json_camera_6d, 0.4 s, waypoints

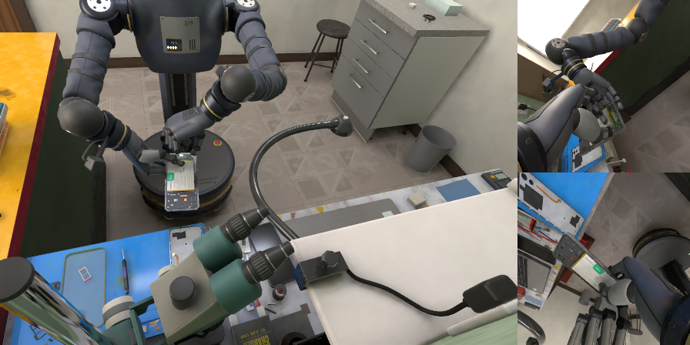R -189 -28 708, 93 -1 37, -28 63 72, 1, tips 18 53 119, 22 69 128, 4 70 125, -12 68 121, -30 65 111. L -184 -53 706, -20 70 68, 96 -1 29, 25, tips 15 -22 124, 21 -81 125, 6 -44 74, -10 -40 66, -21 -39 60. Camera 1427, 14 -65 -74
{"right": {"position": [-0.189, -0.028, 0.708], "rotation": [0.240, 0.773, -0.588, -0.283, 0.635, 0.719], "gripper": 0.001, "thumb": [0.018, 0.053, 0.119], "index": [0.022, 0.069, 0.128], "middle": [0.004, 0.070, 0.125], "ring": [-0.012, 0.068, 0.121], "little": [-0.030, 0.065, 0.111]}, "left": {"position": [-0.184, -0.053, 0.706], "rotation": [-0.210, -0.712, 0.670, 0.956, -0.007, 0.292], "gripper": 0.025, "thumb": [0.015, -0.022, 0.124], "index": [0.021, -0.081, 0.125], "middle": [0.006, -0.044, 0.074], "ring": [-0.010, -0.040, 0.066], "little": [-0.021, -0.039, 0.060]}}

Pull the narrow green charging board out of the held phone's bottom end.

{"right": {"position": [-0.189, -0.028, 0.708], "rotation": [0.240, 0.771, -0.589, -0.283, 0.636, 0.718], "gripper": 0.000, "thumb": [0.021, 0.073, 0.106], "index": [0.020, 0.046, 0.122], "middle": [0.004, 0.070, 0.125], "ring": [-0.013, 0.066, 0.122], "little": [-0.031, 0.064, 0.110]}, "left": {"position": [-0.186, -0.054, 0.714], "rotation": [-0.231, -0.543, 0.808, 0.963, -0.006, 0.271], "gripper": 0.025, "thumb": [0.015, -0.023, 0.124], "index": [0.021, -0.082, 0.125], "middle": [0.006, -0.043, 0.074], "ring": [-0.010, -0.040, 0.066], "little": [-0.021, -0.039, 0.060]}}
